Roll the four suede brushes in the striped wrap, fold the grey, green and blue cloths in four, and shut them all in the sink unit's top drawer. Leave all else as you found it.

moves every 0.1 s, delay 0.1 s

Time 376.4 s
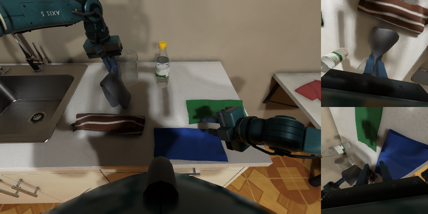C548 R540607327456568558534573440030e632560262 L457589376511599507401511496009e416523308 E500548

hold
hold
hold
hold
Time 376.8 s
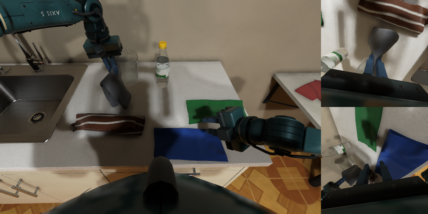C548 R540607327456568558534573440030e632560262 L457589376511599507401511496009e416523308 E500548

hold
hold
hold
L499491499500497502500
L498482498500493503500
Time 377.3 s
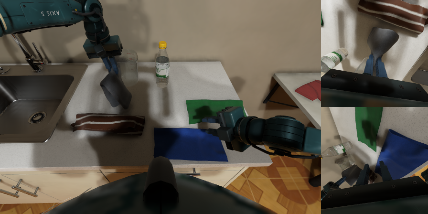C548 R540607327456568558534572440030e632560262 L457589376510599507401511495009e416522308 E500548

L497474496500491503500
L496471495499490504497
L495470495499488504500
L496472495499487504500
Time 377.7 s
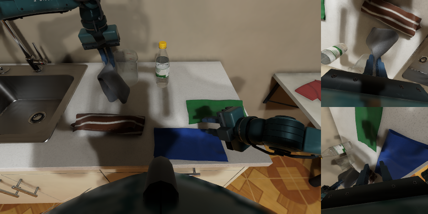C548 R540607327456568558534573440030e632560262 L456577374504600507402506481008e416516306 E500548

L496479495500487503500
L496486495500487501500
L496491495500486500500e499491495
L496494495500485500500e499491495
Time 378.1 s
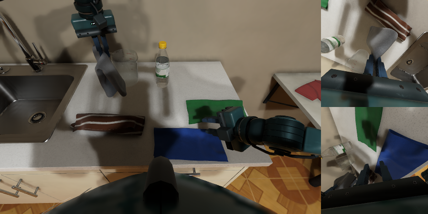C548 R540607327456568558534573440030e632560262 L454569372500600507407503462008e416511304 E500548

L496496495500484500500
L496496495500483499500
L496498495500482498500
L496497495500481498500
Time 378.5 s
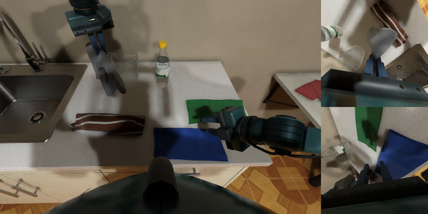C548 R540606327456568558534573440030e632560262 L452567370499600507420504441008e414508302 E500548

L496497495500482498500
L496498495500482499500
L496498495500481499500
L497497495500482498500
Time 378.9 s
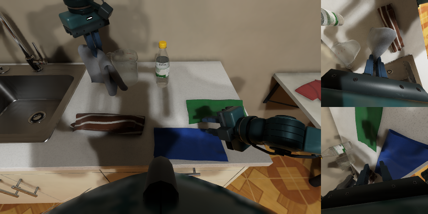C548 R540606327456568558534573440030e632560262 L451566367500600507439505421008e412507300 E500548

L496496495500482498500
L496497495500482499500e498493495
L496497495500482499500e498492495
L496496495500482499500e497494495
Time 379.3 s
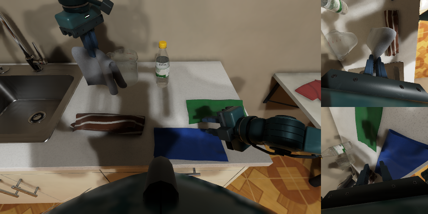C548 R540606327456568558534573440030e632560262 L449565365500600507463507407008e410504297 E500548

L496496495500482499500e497495495
L496496495500482499500e497495495
L496497495500482499500
L496497494500482498500e494500496
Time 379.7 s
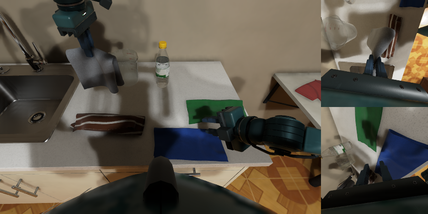C548 R540607327456568558534573440030e632560262 L447563363500600507493507400008e409502295 E500548

L496496495500482498500e492503496
L496496495500482499500e494501497
L496497494500482499500
L496497495500481499500
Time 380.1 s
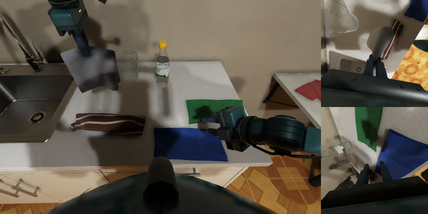C548 R540607327456568558534573440030e632560262 L445562360500600507521507402008e405502293 E500548

L496497495500481499500
L496496495500482499500
L496496495500482499500e494502496
L496497494500481498500e493504497
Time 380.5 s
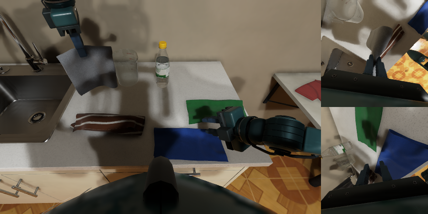C548 R540607327456568558534572440030e632560262 L444560358500600507547506412008e404502291 E500548

L496497495500482498500
L496496495500482499500
L496496495500482499500
L496497495500482499500
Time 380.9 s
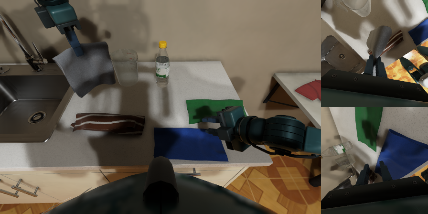C548 R540606327456568558534573440030e632560262 L442558356500600507567505426008e401501289 E500548

L496497495500482499500
L497496495500482499500e495500496
L497496494500482499500e493504497
L496497494500481499500
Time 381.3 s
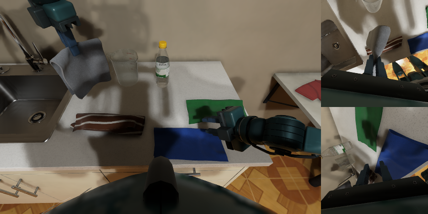C548 R540606327456568558534573440030e632560262 L441557354500600507584504446008e399501287 E500548

L495497495500481499500
L496496495500481498500
L496496495500482499500
L496497495500483499500
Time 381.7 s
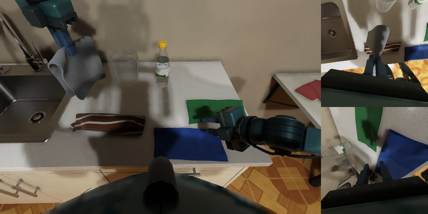C548 R540606327456568558534573440030e632560262 L438555351500600507597502475008e398500284 E500548

L497497495500484499500
L497497496500486499500e494505498
L497498497500489499500
L498499498500491499500
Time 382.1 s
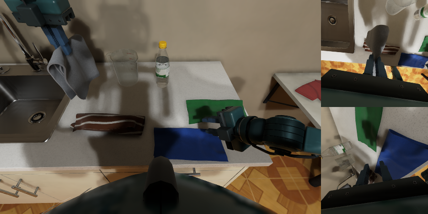C548 R540606327456568558534573440030e632560262 L437554349500600507600500494008e395502283 E500548

L499499499500495500500
hold
L500500500
hold
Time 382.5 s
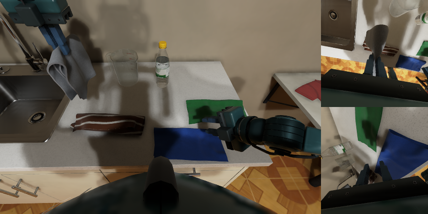C548 R540607327456568558534573440030e632560262 L437554349500600507600500500008e395501283 E500548

L501500500500499500500
B497500500
L500500500 B490500500
B479499500
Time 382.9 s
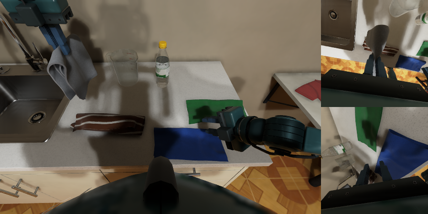C548 R540607326456569558534572440030e632560261 L437554349500600507600500500008e395501282 E500548

B467499499
B457500499
B450500499
B444499500
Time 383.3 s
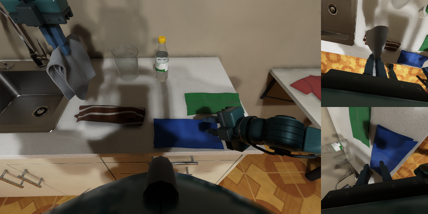C548 R540607327456569558534572440030e632560259 L437554349500600507600500500008e395501280 E500548

L500499499 B440499500
B436499499
B435500499
B436500499
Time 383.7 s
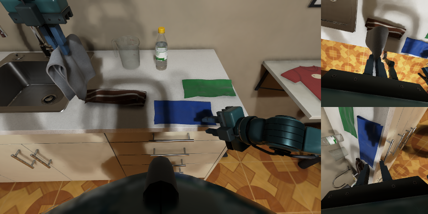C548 R540607327456568558534573440030e632560262 L437554349500600507600500500008e395501283 E500548

B439499499
B444499499
B451500499
B460500500
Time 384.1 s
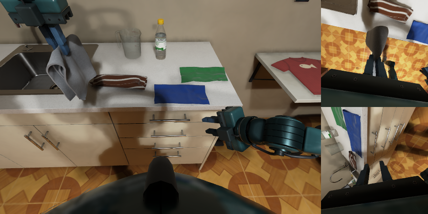C548 R540606327456568558533573440030e632560260 L437554349500600507600500500008e395501281 E500548

B470499500
B480499500
B490500500
hold
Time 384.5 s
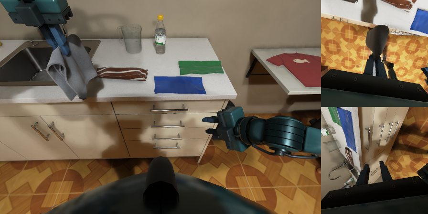C548 R540606327456568558533573440030e632560263 L437554349500600507600500500008e395501283 E500548

hold
hold
hold
hold
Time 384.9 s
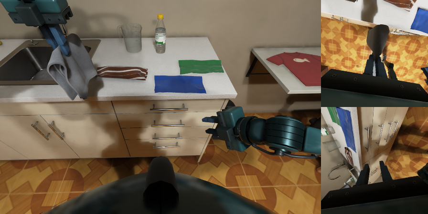C548 R540607327456569558534572440030e632560262 L437554349500600507600500500008e395501283 E500548

hold
hold
hold
hold
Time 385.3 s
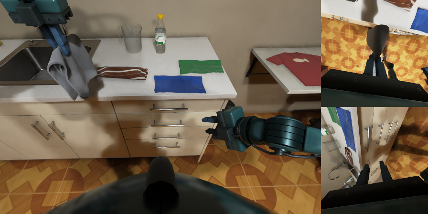C548 R540607327456568558534573440030e632560262 L437554349500600507600500500008e395501283 E500548

hold
hold
hold
hold
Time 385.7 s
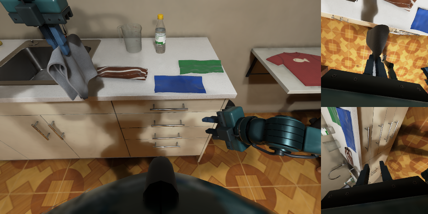C548 R540607327456568558534573440030e632560262 L437554349500600507600500500008e395501283 E500548

hold
hold
hold
hold
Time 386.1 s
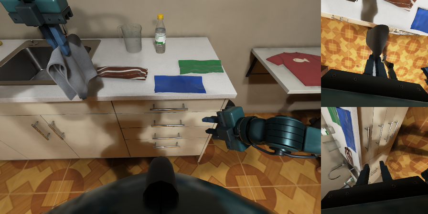C548 R540607327456568558534573440030e632560262 L437554349500600507600500500008e395501283 E500548

hold
hold
hold
hold
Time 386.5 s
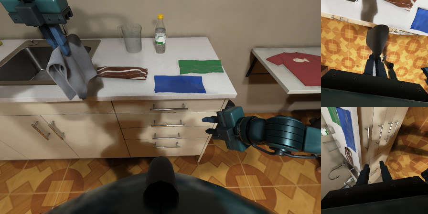C548 R540607327456568558534573440030e632560262 L437554349500600507600500500008e395501283 E500548

hold
hold
hold
hold
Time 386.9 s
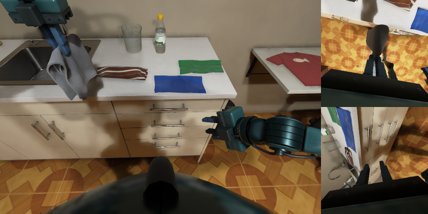C548 R540607327456568558534573440030e632560262 L437554349500600507600500500008e395501283 E500548

hold
R500503500 L500503500
R500508500e500508500 L500508500e500508500
R500515500e500516500 L500515500e500516500
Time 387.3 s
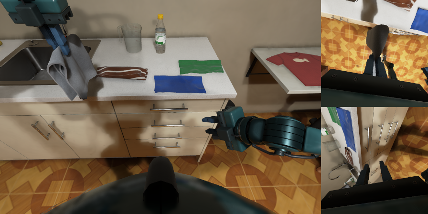C548 R540607327456568558534573440030e632560262 L437555349500600507600500500008e395502283 E500548

R500521500e500520500 L500520500e500520500
R500525500e500522500 L500524500e499521500
R500524500e500522500 L500524500e499522500
R500521500e500521500 L500521500e500521500
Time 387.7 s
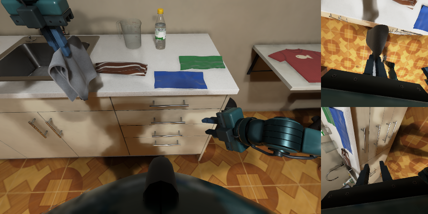C548 R540608327456569558534572440030e632562262 L437556349500600507600500500008e395503283 E500548

R500519500e500520500 L500519500e500520500
R500519500e500520500 L500519500e500519500
R500519500e500520500 L499519500e500519500
R500519500e500520500 L500519500e500520500
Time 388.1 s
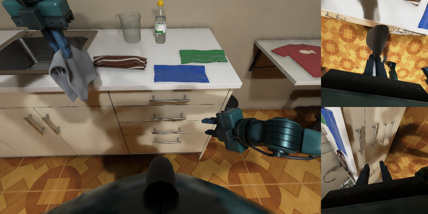C548 R540608327456569558534572440030e632561262 L437556349500600507600500500008e395502283 E500548

R500520500e500520500 L500520500e500520500
R500520500e500519500 L500520500e500519500
R500519500e500519500 L500518500e500519500
R500519500e500519500 L500518500e500519500
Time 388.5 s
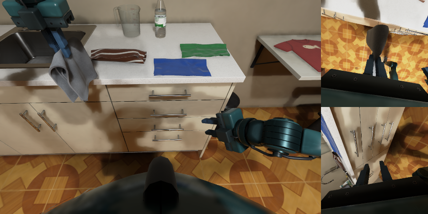C548 R540608327456568558534573440030e632562262 L437556349500600507600500500008e395503283 E500548

R500517500e500518500 L500517500e501518500
R500512500e501516501 L500512500e501516499
R500505500 L500505500
L500501500
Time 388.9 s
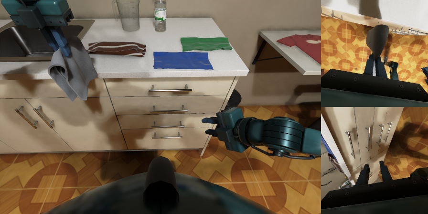C548 R540607327456569558534572440030e632560262 L437554349500600507600500500008e395501283 E500548

hold
hold
hold
hold
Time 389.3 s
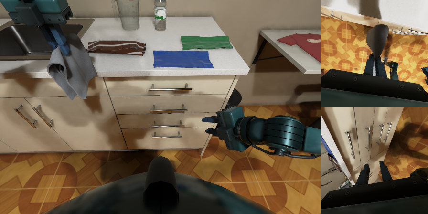C548 R540607327456568558534573440030e632560262 L437554349500600507600500500008e395501283 E500548

hold
hold
hold
hold
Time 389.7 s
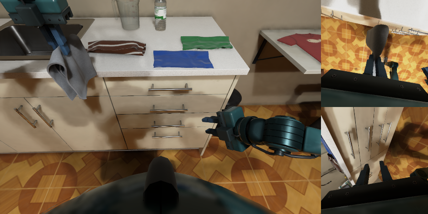C548 R540607327456568558534573440030e632560262 L437554349500600507600500500008e395501283 E500548

hold
hold
hold
hold
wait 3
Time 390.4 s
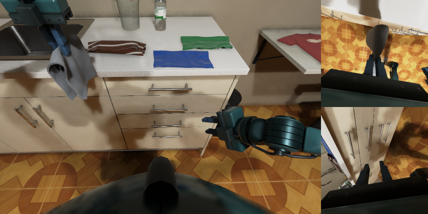C548 R540607327456568558534573440030e632560262 L437554349500600507600500500008e395501283 E500548

hold
hold
R500499502502498497500 L500499499
R499498505503496494500 L500498499
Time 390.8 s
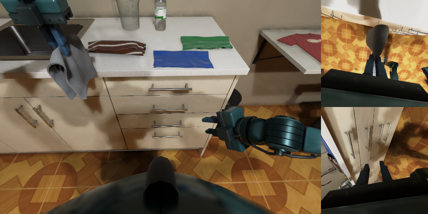C548 R540607327456569558534573440030e632560263 L437554349500600507600500500008e395501283 E500548

R498498508504494493500 L500498498
R498498509505493491503 L500498498
R498497510506492489500 L499497498
R498497510506491489500 L499497498
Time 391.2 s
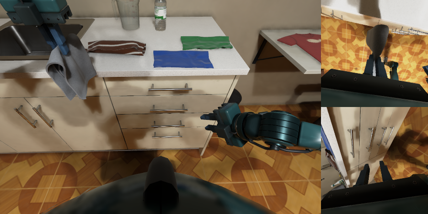C548 R539605331460570559551571451033e630561267 L437553348500600507600500500008e395501282 E500548

R497497511507491488500 L500497497
R497497512507491487500 L500496497
R497497512507490487500 L499496497
R497497512507490487500 L499497497
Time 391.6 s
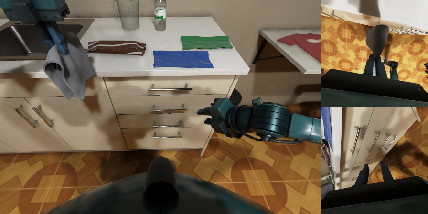C548 R538604336464571561570563468033e627562273 L437552346500600507600500500008e394501281 E500548

R497497511507490487500 L500497497
R497498511507491487500 L500496497
R497499510507491487500e493497514 L500496497
R496499509507491487500 L500497497
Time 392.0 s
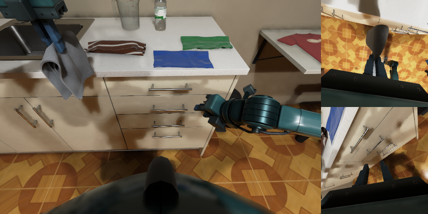C548 R536603341469571563585550486033e623561279 L436550345500600507600500500008e394500280 E500548

R496499509506491487500 L499497497
R496499508506491487500 L499496497
R495499509507491487500 L500496497
R494500508506491486500 L500497497
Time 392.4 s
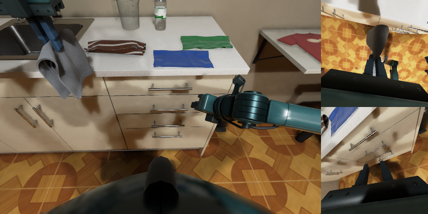C548 R535602344474570566594535501033e620561284 L436548344500600507600500500008e393500279 E500548

R494499508506491486500 L499497497
R494499508506491486500 L499496497
R494499508506491486500 L500496497
R494499509506491486500 L500496497
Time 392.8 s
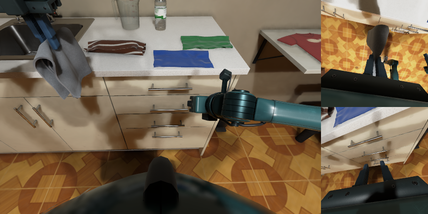C548 R532602348479569570598513517033e615561290 L436547343500600507600500500008e393500278 E500548

R495500509506491486500e490494512 L500497497
R495500508506491486500 L500497497
R495500508505491486500 L499496497
R494500509505492486500 L499496497
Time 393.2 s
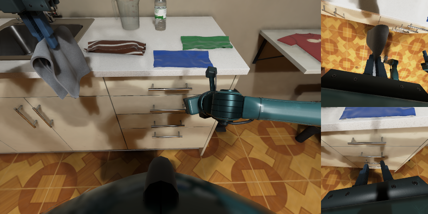C548 R529602352484566573594487532033e611559295 L436545341500600507600500500008e392499277 E500548

R494501509505491485500 L500496497
R494502509505491485500 L500497497
R495501509506491485500 L500497497
R495501508505491486500 L500496497
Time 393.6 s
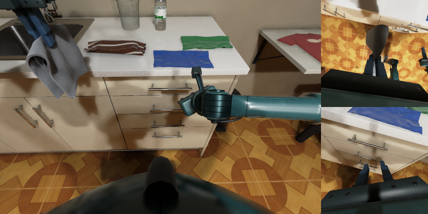C548 R527603356488563577584466541033e606557300 L436544340500600507600500500008e392499276 E500548

R495501508505492486500e488493510 L500496497
R494502508505492486500 L499496497
R495502508504492486500 L499497497
R496502507503493486500 L500497497
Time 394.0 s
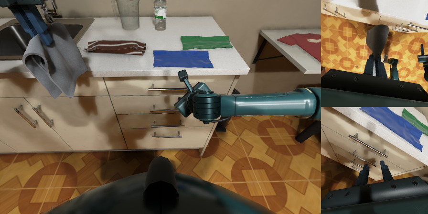C548 R524604359492559580569445548033e601555303 L436542338500600507600500500008e392499275 E500548

R496502507503493486500 L500497498
R496503508503492485503 L499497498
R496503508503492485500e488492508 L499496497
R495503507503492485500e487488509 L500496497
